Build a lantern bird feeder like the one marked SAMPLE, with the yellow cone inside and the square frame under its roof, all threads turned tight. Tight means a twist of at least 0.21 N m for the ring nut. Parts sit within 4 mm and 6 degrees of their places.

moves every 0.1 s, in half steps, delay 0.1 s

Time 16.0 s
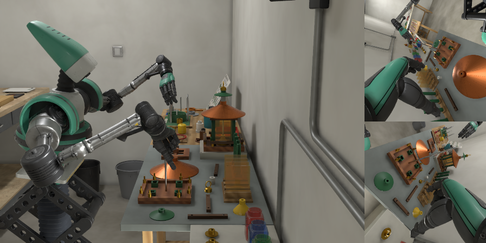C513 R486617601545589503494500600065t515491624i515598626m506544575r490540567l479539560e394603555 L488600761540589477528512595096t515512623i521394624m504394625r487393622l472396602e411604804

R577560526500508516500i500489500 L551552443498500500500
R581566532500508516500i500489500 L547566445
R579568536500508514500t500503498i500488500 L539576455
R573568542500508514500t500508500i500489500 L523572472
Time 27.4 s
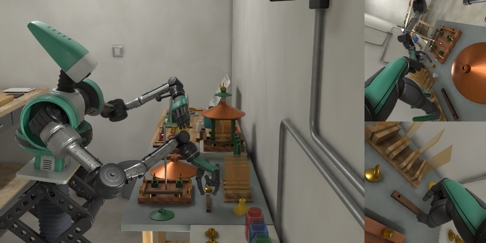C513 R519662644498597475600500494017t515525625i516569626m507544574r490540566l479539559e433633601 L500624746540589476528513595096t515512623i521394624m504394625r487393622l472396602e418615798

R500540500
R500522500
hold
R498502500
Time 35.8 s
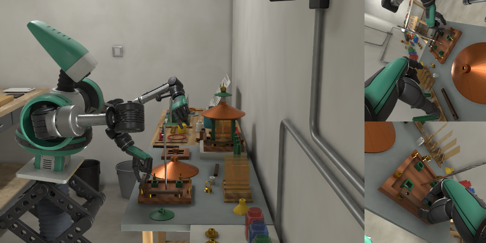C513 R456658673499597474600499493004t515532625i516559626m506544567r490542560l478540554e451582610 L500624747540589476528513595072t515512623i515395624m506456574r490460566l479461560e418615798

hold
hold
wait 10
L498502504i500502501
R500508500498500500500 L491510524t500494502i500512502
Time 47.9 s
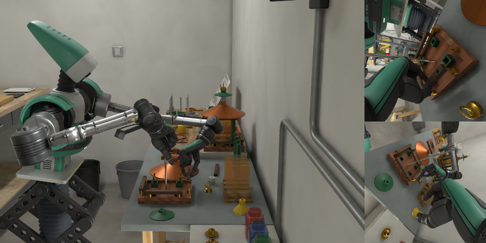C513 R483614601546589503493501600019t515523625i515571625m506544574r490540566l479539559e388587553 L501655670497587451600500493003t515466624i516440625m507455563r490457556l478459551e459607733

L500500502500500500500t501493499i500507498
Lt501496500i500503499m500500501r500500501
Lm500500502r500501502l501501502
Lt501495499m500501503
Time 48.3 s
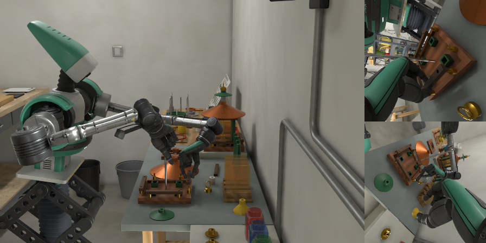C513 R483614601546589503493500600019t515523625i515571625m506544574r490540566l479539559e388587553 L501655670497587450600500493004t515466625i516439625m507455564r490457557l478459551e459608733

L500500500500498502500m500501503r500501502l500501502
L502502500500496504500
L502504500500496504500
L502504500500498504500
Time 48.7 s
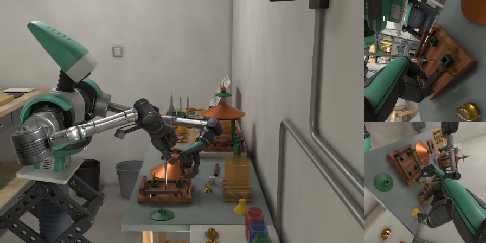C513 R483614601546589503493501600019t515523625i515571625m506544574r490540566l479539559e388587553 L502656670496587450600502495004t515466625i516439625m507456567r490459559l478460554e459608732

L500508500500498504500
L500512502
L500516502
L500514500
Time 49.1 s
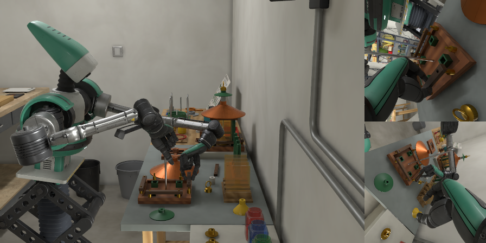C513 R483614601546589503493501600019t515523625i515571625m506544574r490540566l479539559e388587553 L502658671495587450600504496004t515466625i516439625m507456567r490459559l478460554e458608730

L500508500
hold
hold
hold
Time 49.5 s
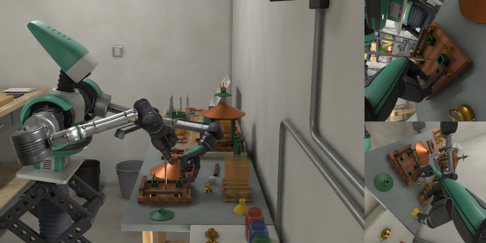C513 R483614601546589503493501600019t515523625i515571625m506544574r490540566l479539559e388587553 L502659671495587450600504496004t515466625i516439625m507456567r490459559l478460554e458609730

L498502500502500498500
L498506498502500496500
L500508498502500496500
L500506500502500496500t500497499r500500501
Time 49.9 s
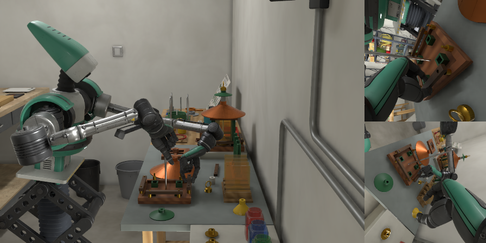C513 R483614601546589503493501600019t515523625i515571625m506544574r490540566l479539559e388587553 L502660670496587451600502496004t515466625i516439625m507456567r490459559l478460554e458609730

Lt500499500i500501500r500500501
Lt500501500i500499500r500500499
L500500500t500501500i500498500r500500499
Lt500502500i500498500
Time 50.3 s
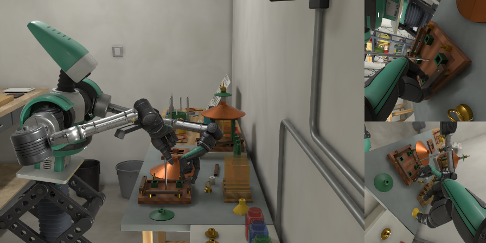C513 R483614601546589503493501600019t515523625i515571625m506544574r490540566l479539559e388587553 L502661670498588452600501496005t515467625i516438626m507456567r490459559l478460554e458610731

Lt500503500i500497500
Lt500507500i500495500m500500501r500500501l500500501
Lt500508500i499493500m500500502r500501503l500500502
Li499495500r500502503l500500503
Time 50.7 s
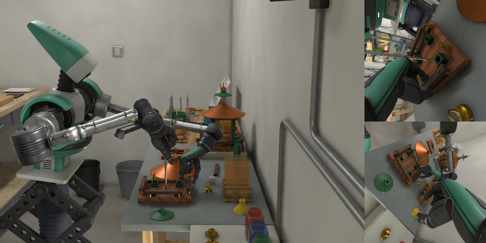C513 R483614601546589503493501600019t515523625i515571625m506544574r490540566l479539559e388587553 L502661670498588452600501496012t515472625i516433625m507456568r490459560l478460554e458610731

Lm499500505r500502503
Lm499500505r500500502
Lm500501503r500500502l500500502
L500494500m500500502r500500502
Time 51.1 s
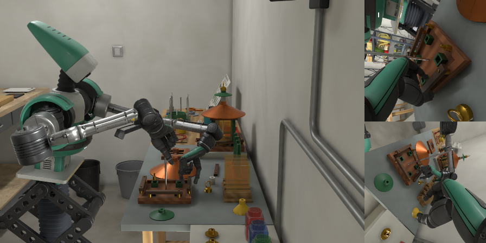C513 R483614601546589503493501600019t515523625i515571625m506544574r490540566l479539559e388587553 L502661670498588452600501496019t515476625i515429626m506457573r490460563l478460557e458610731

L500472502r500500502l501501502
L502448504502496500500
L506454514502482500500
L508470522502470500500
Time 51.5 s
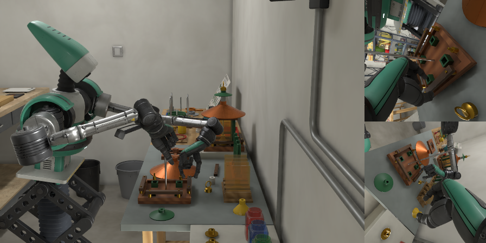C513 R483614601546589503493500600019t515523625i515571625m506544574r490540566l479539559e388587553 L502654671499588453600501499019t515477625i515429626m506457574r490460565l479461559e459608733

L509488528502464500500
L511496528502462500500i500501500
L513500526502462502500e489510558
L511500524502464502500
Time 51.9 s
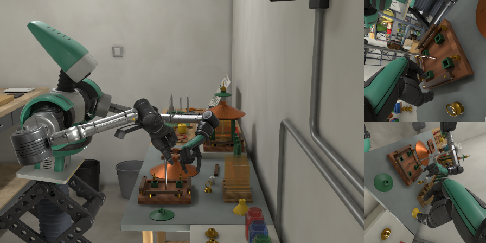C513 R483614601546589503493500600019t515523625i515571625m506544574r490540566l479539559e388587553 L505652677512589456596501527019t515477625i515429626m506457574r490460566l479461559e457611746

L511500524502464500500
L511500526502464500500
L513500526502464502500
L513500526502464502500
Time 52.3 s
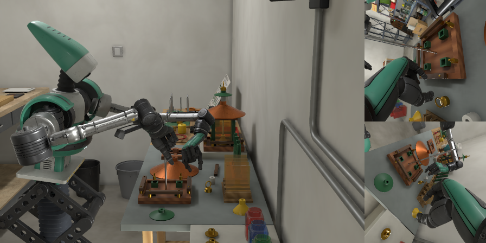C513 R483614601546589503493500600019t515523625i515571625m506544574r490540566l479539559e388587553 L508652683522590462585501552018t515477625i515430626m506457574r490460566l479461559e454613757

L511502526502462502500
L511500526502462502500
L513500524502464502500
L513500524502464500500e483496538
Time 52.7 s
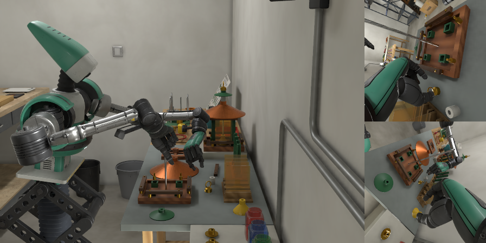C513 R483614601546589503493500600019t515523625i515571625m506544574r490540566l479539559e388587553 L511652689530591472567501574018t515477625i515430626m506457574r490460566l479461559e450615766

L513502524500464502500
L513500526500464502500
L513500526502464502500
L511500524502462502500
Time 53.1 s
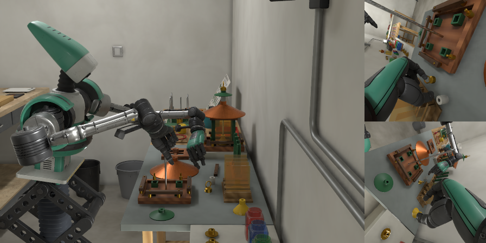C513 R483614601546589503493500600019t515523625i515571625m506544574r490540566l479539559e388587553 L515653694535592482544501590018t515477625i515430626m506457574r490460566l479461559e446615773

L513502524500462502500
L513502524500464502500t500499500i500501500
L513500524500464502500
L513500524500464504500
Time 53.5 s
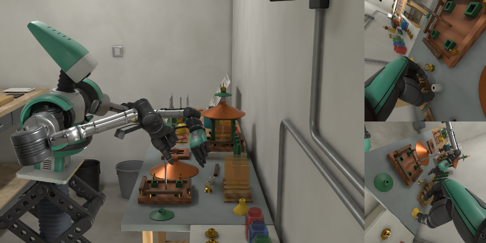C513 R483614601546589503493501600019t515523625i515571625m506544574r490540566l479539559e388587553 L518653700537592493517501598018t515476625i515430626m506457574r490460566l479461559e443614778

L515500526500464504500
L515500524500462502500e492488516
L515500524502462502500
L513500524500464502500
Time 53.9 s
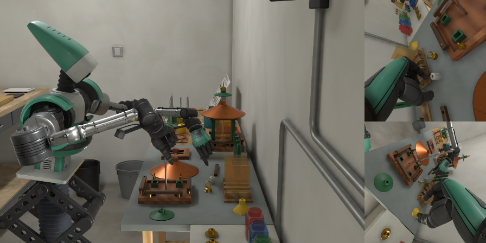C513 R483614601546589503493501600019t515523625i515571625m506544574r490540566l479539559e388587553 L521653706536593503489501599017t515476625i515430626m506457574r490460566l479461559e440613782

L513502526500464502500
L515500524500462504500
L515500524498462504500
L515500526498464502500
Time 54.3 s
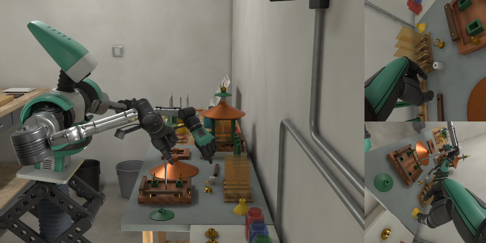C513 R483614601546589503493501600019t515523625i515571625m506544574r490540566l479539559e388587553 L524654712531594512462500592017t515476625i515430626m506457574r490460566l479461559e439612784

L515500526500464502500
L515500524500462502500
L515500524498462502500
L515500526498464502500
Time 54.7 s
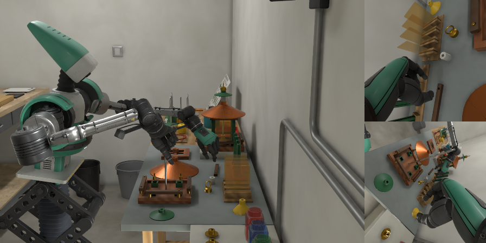C513 R483614601546589503493501600019t515523625i515571625m506544574r490540566l479539559e388587553 L527654718525595519438500578017t515476625i515430626m506457574r490460566l479461559e439612784

L515500526498464502500
L515500524498462502500i500501500
L515502526498462502500
L515502526498464502500e508496492
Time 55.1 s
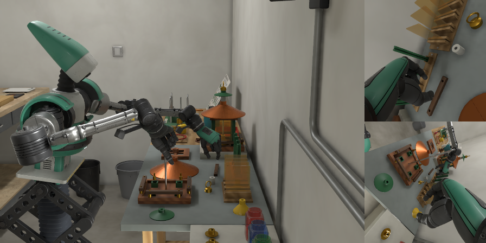C513 R483614601546589503493501600019t515523625i515571625m506544574r490540566l479539559e388587553 L530654724517596523418500558017t515476625i515430626m506457574r490460566l479461559e439612783

L515500526498464502500
L515500526498462500500
L515502526498462500500
L515508524498466502500
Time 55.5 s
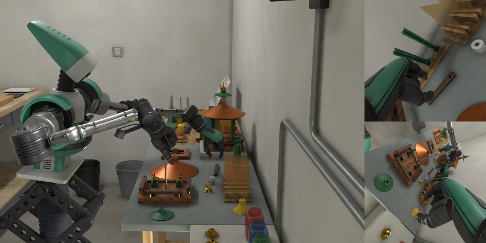C513 R483614601546589503493501600019t515523625i515571625m506544574r490540566l479539559e388587553 L533655730509596525405500532017t515476625i515431626m506457574r490460566l479461559e441612781

L512526518498476502500
L506542510500486500500
L502530506
L500510502500498500500
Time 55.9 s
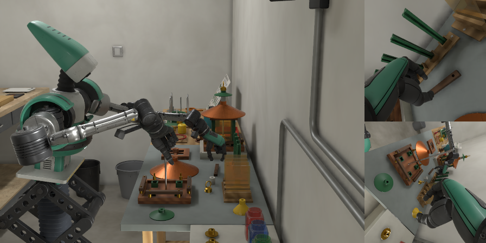C513 R483614601546589503493501600019t515523625i515571625m506544574r490540566l479539559e388587553 L535661733504597526401499517017t515476625i515431626m506457574r490460566l479461559e442614778

hold
hold
L500522498
L498542500
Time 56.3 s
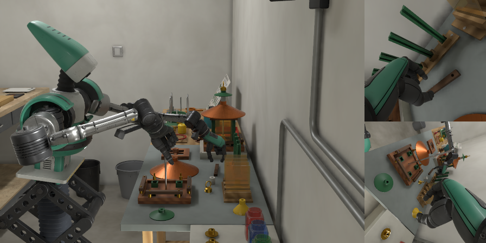C513 R483614601546589503493501600019t515523625i515571625m506544574r490540566l479539559e388587553 L535662733504597525401500516017t515476625i515431626m506457574r490460566l479461559e442615778

L498548500
L500542502
L500524500
L500508500
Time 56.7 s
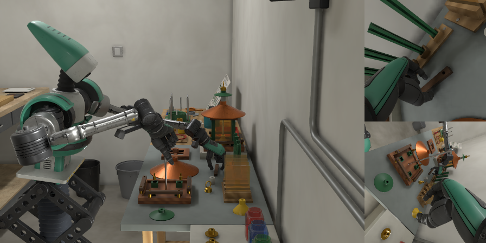C513 R483614601546589503493501600019t515523625i515571625m506544574r490540566l479539559e388587553 L535671733504597525401499516017t515476625i515431626m506457574r490460566l479461559e442618777

hold
Lt501495500i500503500
Lt501493500i500506500
hold
Lt500493500i500506500
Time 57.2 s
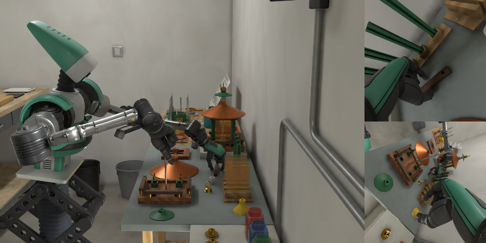C513 R483614601546589503493501600019t515523625i515571625m506544574r490540566l479539559e388587553 L535671733504597525401500516013t515473625i515433626m506457574r490460566l479461559e441619777

Lt500493500i500506500
Lt500493499i500507499
Lt501493499i501507499
Lt501495498i501506498
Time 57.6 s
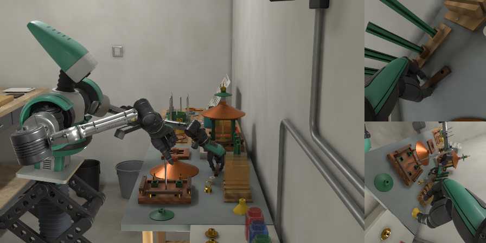C513 R483614601546589503493501600019t515523625i515571625m506544574r490540566l479539559e388587553 L535671733504597525401500516004t514467625i515438626m506457574r490460566l479461559e441619777

Lt501491497i501509497m500500498r500499498l500500499
L498502502t501488496i502512496m500500497r500500497l500500497
L498498500500502500500m500500497l501500497
L494480498500504500500m500500497r500500497
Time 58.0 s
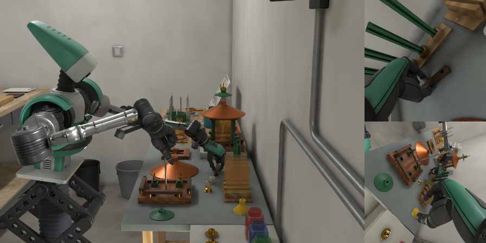C513 R483614601546589503493501600019t515523625i515571625m506544574r490540566l479539559e388587553 L535672733504597525401500516003t515466624i515439626m506457572r490460564l479461558e441619777

L486462492500510500500t501491497i502510497m500500497r500500497l501499498e498482518
L472462481502520500500t501494498i501507498m500500497l500500498
L457474471500530500500t501495499i501506499m500500497r499499498l500500498
L451480467500536500500l500499499
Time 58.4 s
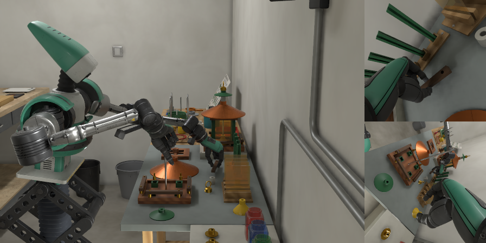C513 R483614601546589503493501600019t515523625i515571625m506544574r490540566l479539559e388587553 L532666731506597525403500525003t515466624i516439626m506456569r491460561l479460555e440616780

L451482469500536500500t501493498i501507498l500499499
L451484467500536500500t501491497i501508497r500499499
L451484467500538500500t501490497i501509497m500499498
L451484467500538502500t501490497i501510497r500499498l500499498
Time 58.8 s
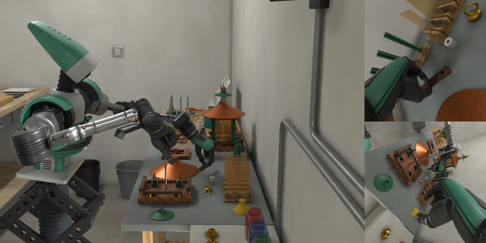C513 R483614601546589503493500600019t515523625i515571625m506544574r490540566l479539559e388587553 L522662724513596523413500550003t515466625i516440626m506456567r490459559l479459554e435614786

L451482467498536502500t501489497i501511497m500499497
L451482467498536500500r500499498
L451482467500538500500i502511496m500500498l500500499
L451484467500538502500r500499499
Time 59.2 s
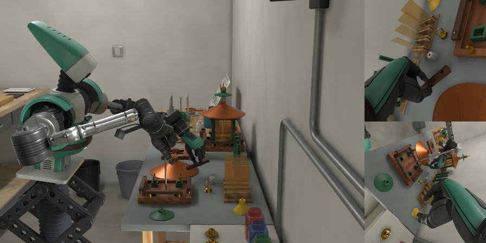C513 R483614601546589503493500600019t515523625i515571625m506544574r490540566l479539559e388587553 L511658716519597518431501572004t515466624i515440626m506455564r490458557l478459552e432612791

L451484469500536502500e494484512
L451484467500536500500
L451484467500536500500
L451482467500536502500t501490497i501509497
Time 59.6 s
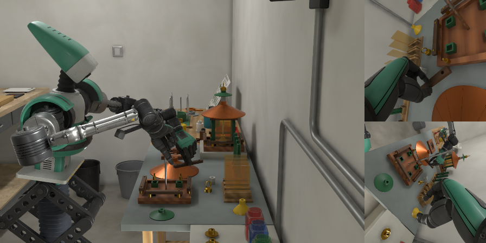C513 R483614601546589503493501600019t515523625i515571625m506544574r490540566l479539559e388587553 L500655709523596512453500589004t515466625i516440625m506455563r490457556l478459551e430609793

L451482469500536502500t501491498i501508498
L451484469500538502500t501490497i501509497
L451484467500538502500t502489497i502511497
L451488467500536500500t501490497i501510497
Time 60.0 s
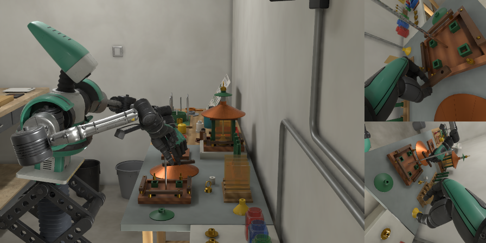C513 R483614601546589503493501600019t515523625i515571625m506544574r490540566l479539559e388587553 L490651701525597505480500598004t515466625i515440626m506455563r490457556l478459551e430608793

L455496469500534500500t501493498i501507498m500500501
L467520477500526502500t501494499i501506499m500500502r500500501l501500501
L482540488500514502500m500501503r500501502l501501502
L494530496m500501503r500501503
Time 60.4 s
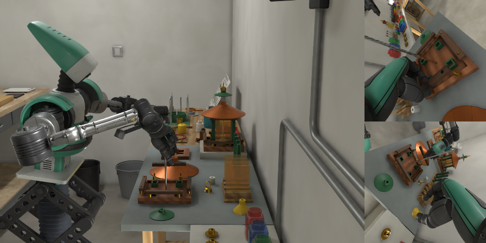C513 R483614601546589503493501600019t515523625i515571625m506544574r490540566l479539559e388587553 L480651694526597499504500600004t515466625i515439626m506455564r490457557l478459551e431610792

L498510498498502500500i501507498l500501502
hold
hold
hold
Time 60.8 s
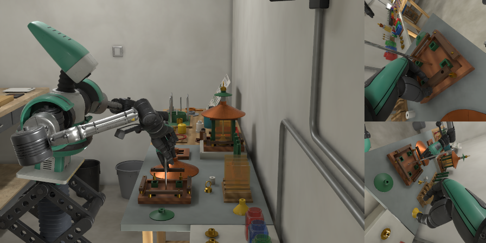C513 R483614601546589503493501600019t515523625i515571625m506544574r490540566l479539559e388587553 L479655694525597498507501600003t515466625i516439626m507456567r490458559l478460554e431611792

hold
L500506504500498500500
L500512506
L498516504498498500500
L500516502
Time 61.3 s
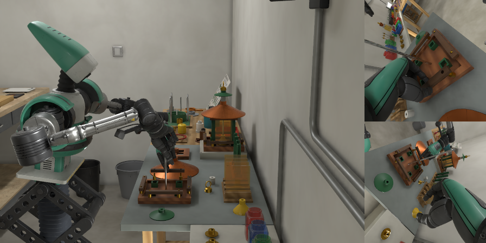C513 R483614601546589503493501600019t515523625i515571625m506544574r490540566l479539559e388587553 L479657694525597498506501600003t515466625i516439626m507456567r490458560l478460554e430612792

L500510500
hold
hold
R512506504500508504500 L498508500
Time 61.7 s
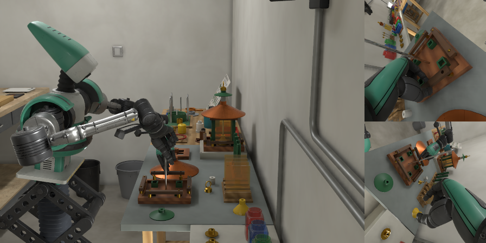C513 R483614601546589503493501600019t515523625i515571625m506544574r490540566l479539559e388587553 L479659694525597497506502600003t515466625i516439626m507456567r490458560l478460554e430612792

R526512511502516510500 L498514500t500495499i500505499m500500501
R538518517502524514500e540494505 L500510500t500498500i500502500
R546522519502528516500i500501500e548492509 Lt500501500i500499500m500500499
R548522519502530518500e550494511 L500500500t500501500m500500499
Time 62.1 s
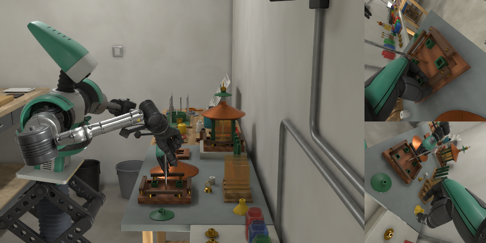C513 R488616603540592499504500600019t515523625i515571625m506544574r490540566l479539559e394587554 L479661694525597497506501600004t515467625i515439626m507456567r490458560l478460554e429613792

R548524519502532518500t500499500 Lt500502500i500498500
R548522519504532516500 Lt501502500i500497500
R548524517506530516500 Lt500505499i499495499m500500501r500500501l500500501
R546524517506530516500 Lt500509499i499492499m500499503r500500502l500501502
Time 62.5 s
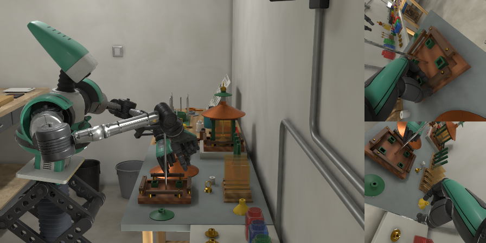C513 R498622607525597493527500596020t515522625i515572625m506544574r490540566l479539559e405586557 L479661694525597497506501600007t515469625i516437626m507456566r490458560l478460554e429613792

R546524517508532516500i500501500 Lm500499504l501501504
R548522517508532514500 Lt500504500i500496500m500499504r500500502
R548522517508530514500t501499500 Li500499500r500500502
R546524517510530514500 Lm499500502r500500502l500500502
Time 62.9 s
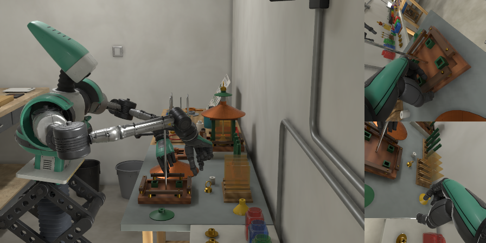C513 R508627611511599494549500587021t515522625i515572625m506544574r490540566l479539559e416586562 L479661694525597497506501600020t515477625i515429626m507455570r490458562l479461558e429613792

R546524515512530512500t500498500i500501500e539498525 L500496502r500500502
R546524515512530512500 L502472504m500500502
R548522515512532512500 L506448514500502498500r500501501
R546524515514532512500 L515440542498504496500m500500501r500501501
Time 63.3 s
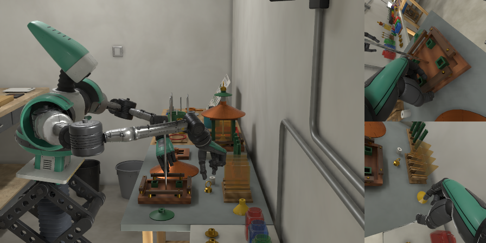C513 R518633614498600501568500574023t515520625i515573625m506544574r490540566l479539559e425586568 L479659695526597497506502600020t515477625i515429626m506456572r490458564l479461559e429612792

R546524515514530510500 L526442571494508494500i500501500m500501501
R546524515514530508500 L532444585494510492500r500501501
R544524515516532508500t500499500i500501500 L532446587494510492500
R544524515516532506500 L534446587492510492500
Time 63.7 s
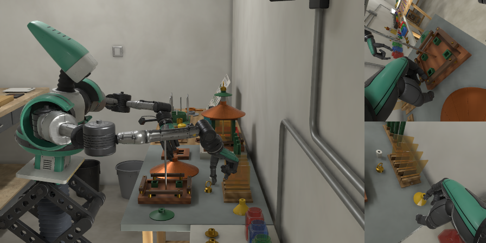C513 R528638618491599513583501556023t515520625i515573625m506544574r490540566l479539559e433589575 L485646708530595493511504599019t515477625i515429626m506456574r490460565l479461560e423605799

R544524515516530506500 L534446585492510492500
R544526513516530506500 L532446585494510492500e472470517
R546526513516532504500t500499500i500501500 L532446587494510492500
R544526515518532502500 L534446587494512492500
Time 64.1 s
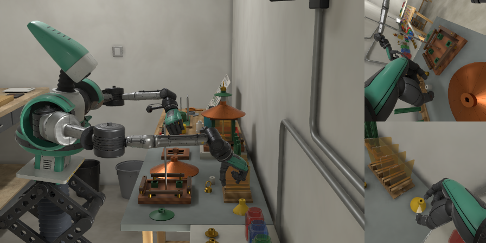C513 R537644622489595528594501535025t515519625i515574625m506544574r490540566l479539559e438593582 L492634726535592485518509598019t515477625i515430626m506457574r490460566l479461560e415598804

R540524515516530502500e519512528 L532452583494512492500
R532530511512522502500e515512526 L527472567496508494500
R522532506508514500500e512516522 L519492546496504496500
R510524502504508500500 L510500522
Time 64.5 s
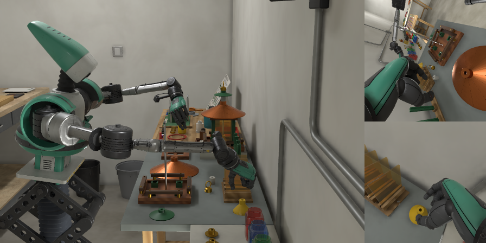C513 R546649626494591541599501514026t515519625i515575625m506544574r490540566l479539559e443596588 L499624744539589478526512596019t515477625i515430626m506457574r490460566l479461560e413596805

hold
hold
hold
L500500500
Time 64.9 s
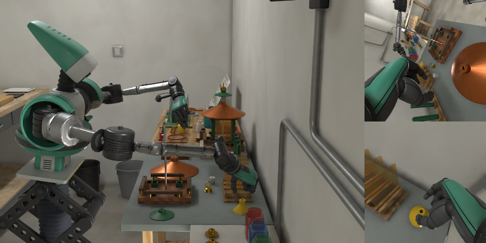C513 R548653626495590543599500511026t515519625i515575625m506544574r490540566l479539559e444597590 L500624747540589477527513595019t515477625i515430626m506457574r490460566l479461560e413596805

hold
R500510500 L500500500
R500530498
R500544498502500498500
